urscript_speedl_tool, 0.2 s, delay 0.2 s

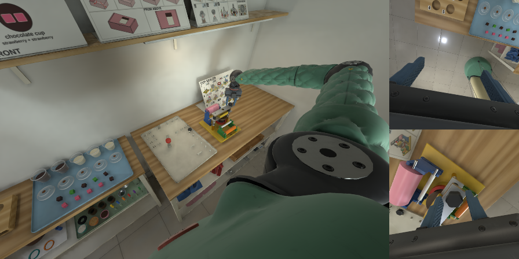R 273 624 846, 0 100 -1, 100 0 -8, 44. L -848 236 -19, 0 100 0, 79 0 61, 110. Base. Head -38 47. Camera 831, 0 73 68, 100 0 0

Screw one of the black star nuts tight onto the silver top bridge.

speedl(in_tool([0.000, 0.000, 0.000, 0.00, 0.00, -0.02]), a=5) # right
rq_move(245) # right
speedl(in_tool([0.000, 0.000, 0.000, 0.00, 0.00, 0.00]), a=5) # left
rq_move(0) # left
set_base([0.000, 0.000, 0.00])
set_head([0.00, 0.00])
